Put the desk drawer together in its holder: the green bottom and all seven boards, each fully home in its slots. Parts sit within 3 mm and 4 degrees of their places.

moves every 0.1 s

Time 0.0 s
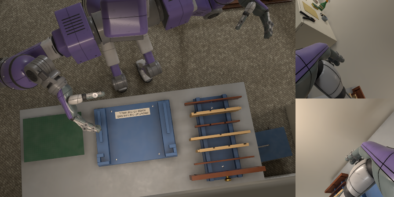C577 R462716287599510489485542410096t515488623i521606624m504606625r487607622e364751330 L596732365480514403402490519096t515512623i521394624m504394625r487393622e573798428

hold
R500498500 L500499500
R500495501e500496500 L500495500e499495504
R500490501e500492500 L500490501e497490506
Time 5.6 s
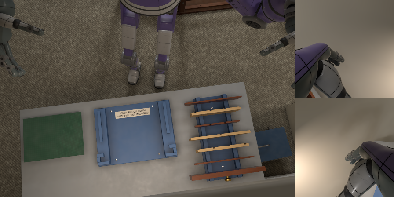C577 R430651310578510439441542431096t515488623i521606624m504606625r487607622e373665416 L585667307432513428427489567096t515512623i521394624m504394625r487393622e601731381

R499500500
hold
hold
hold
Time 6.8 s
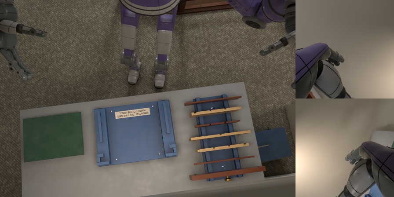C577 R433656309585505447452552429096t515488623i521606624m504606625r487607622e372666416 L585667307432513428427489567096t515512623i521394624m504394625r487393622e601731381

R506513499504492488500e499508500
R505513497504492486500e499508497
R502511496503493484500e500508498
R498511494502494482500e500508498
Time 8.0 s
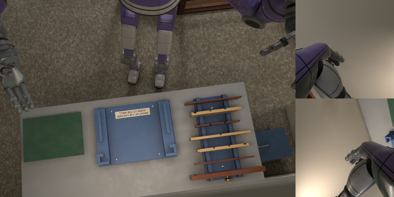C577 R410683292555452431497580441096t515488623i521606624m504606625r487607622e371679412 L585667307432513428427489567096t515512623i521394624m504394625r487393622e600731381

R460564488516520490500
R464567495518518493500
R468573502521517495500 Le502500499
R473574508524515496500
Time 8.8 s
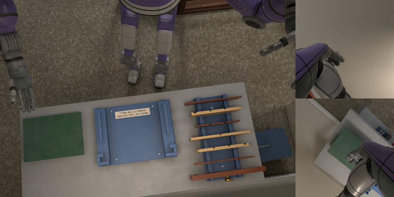C577 R387745298516503401493600502096t515488623i521606624m504606625r487607622e371686410 L585667307432513428427489567096t515512623i521394624m504394625r487393622e601731381

R497548525519504498500e500501496
R498539522516503499500e500502497
R499532520513502499500
R500522514509501499500
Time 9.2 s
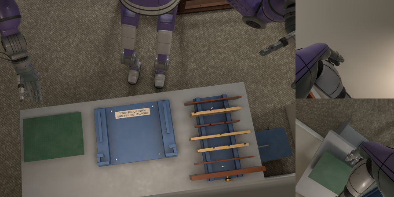C577 R385762307513524404496597524096t515488623i521606624m504606625r487607622e371687408 L585667307432513428427489567096t515512623i521394624m504394625r487393622e601731381

R501514510506500499500
R501506504
R500502501
hold
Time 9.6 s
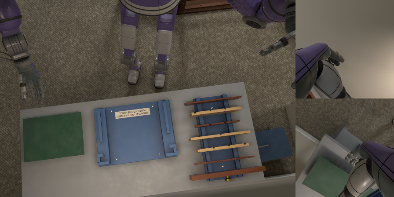C577 R386765309513527405496596527096t515488623i521606624m504606625r487607622e372687408 L585667307432513428427489567096t515512623i521394624m504394625r487393622e601731381

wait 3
L499500497
L497501494500501499500
L494501490501502498500
L492501487501502498500e501496491
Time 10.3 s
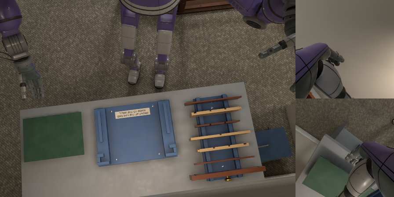C577 R386765309513527405496596527096t515488623i521606624m504606625r487607622e372687408 L584667304431515429428490568096t515512623i521394624m504394625r487393622e602730380

L490502483501503497500e500497489
L488504479501503496500e501495489
L485505477501503495500e502494488
L482507474502504494500e502493487
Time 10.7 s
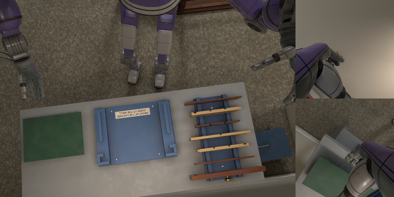C577 R386765309513527405496596527096t515488623i521606624m504606625r487607622e372687408 L578669296429520433430493572096t515512623i521394624m504394625r487393622e602728375

L481509472502504493500e503491486
L479511471502504491500e503490486
L476514469502504490500e503489485
R500499500500500500500 L475516470502504488500e503488485
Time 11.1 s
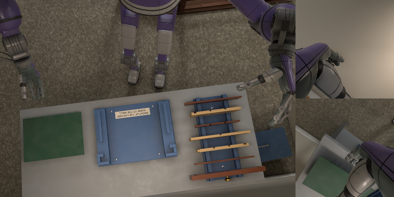C577 R386765309513527405496596527096t515488623i521606624m504606625r487607622e372687408 L569674283428532438435499576096t515512623i521394624m504394625r487393622e604723369

L475522470503504487500
L475525470503504486500
L477528472502503484500e503486488
L479533475502503483500e503486489
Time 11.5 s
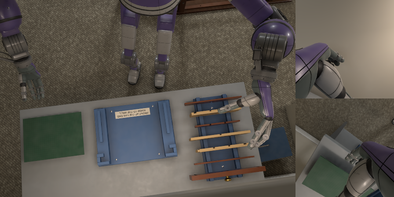C577 R386765309513527405496596527096t515488623i521606624m504606625r487607622e372687408 L558686270433550444441509580096t515512623i521394624m504394625r487393622e605717363

R500500500 L482536477503503482500e504486490
L486539479503503481500e504486491
L491540482502503480500e504485493
L496543486502503480500e505486495
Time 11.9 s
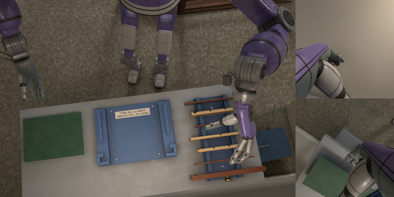C577 R386765309513527405496596527096t515488623i521606624m504606625r487607622e372687408 L553704261448569450449522583096t515512623i521394624m504394625r487393622e607711359

L500544489502504480500e505486496
L505544491503504480500e505487497
L510542494503503480500e505487498
L513541497502503481500e505488499
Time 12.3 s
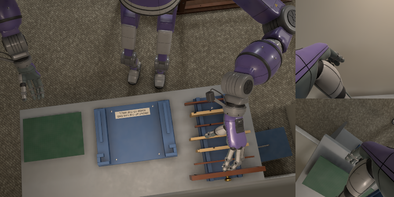C577 R386765309513527405496596527096t515488623i521606624m504606625r487607622e372687408 L555724257469584456462532587096t515512623i521394624m504394625r487393622e609705357

L516538499502503482500e505489501
L518535501503503484500e504490501
L519533503503504485500e504490501
L519530504503503486500e504492502
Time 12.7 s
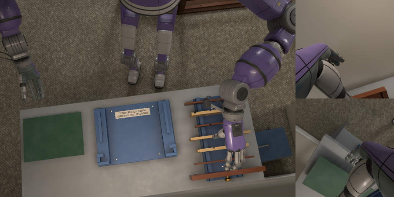C577 R386765309513527405496596527096t515488623i521606624m504606625r487607622e372687408 L563738257488591460474536590096t515512623i521394624m504394625r487393622e611701357

L518525505503503487500e503493502
L517520505502502489500e503494502
L514518505502502492500e502496501
L511514503502502494500e502497501
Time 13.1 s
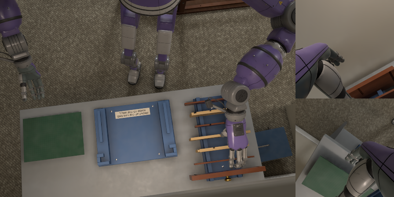C577 R386765309513528405496596527096t515488623i521606624m504606625r487607622e372687408 L572750260504593464485536592096t515512623i521394624m504394625r487393622e612698358

L508508502501501496500e501497501
L504505502501500497500
hold
hold
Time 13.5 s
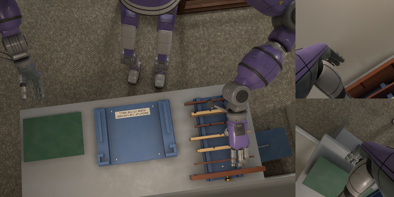C577 R386765309513527405496596527096t515488623i521606624m504606625r487607622e372687408 L574752260508593465488536593096t515512623i521394624m504394625r487393622e612697358

hold
hold
Rt500505501i500495501m500494500r500494500 L501503496t500495501i500505501m500506500r500506500
Rt500511501i500489501m500489500r500489500 L501507491499500500500t500489501i500511501m500511500r500511500
Rt500511501i500488501m500488500r500488500 L502513482500500500500t500489501i500512501m500512500r500512500
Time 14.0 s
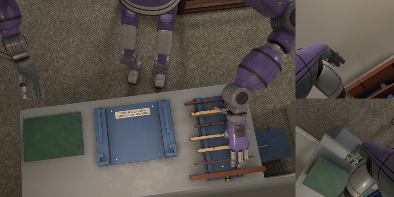C577 R386765309513527405496596527091t515494624i521599625m504600625r488600622e372687408 L574754259508593465488536593091t515506624i521401626m504400625r488400622e611699357

Rt500512500i500488500m500488500r500488500 L504517474503500501500t500488500i500512500m500512500r500512500
Rt500512500i500489500m500488500r500488500 L504518467509500502500t500488500i500511500m500512500r500512500
Rt500512500i500489500m500488500r500488500 L504518464514500503500t500488500i500511500m500512500r500512500
Rt500512500i500489500m500488500r500488500 L504518468516500504500t500488500i500511500m500512500r500512500
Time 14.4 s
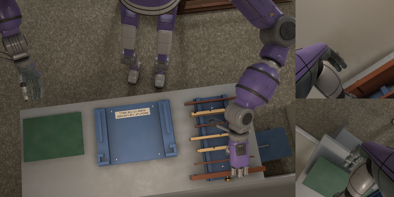C577 R386765309513527405496596527060t515509624i521584626m504584625r488584622e372687408 L576762246505597477487523596060t515491624i521416626m504416625r488415622e602704347

Rt500511500i500489500m500488500r500488500 L503518474517500504500t500489500i500511500m500512500r500512500
Rt500510500i500488500m500488500r500488500 L502518483514500503500t500491500i500505500m500505500r500505500
Rt500509500i500487500m500488500r500488500 L501517490510500502500t500498500i500505500m500505500r500504500
Rt500509500i500494500m500490500r500495500 L501514496505500500500t500497500
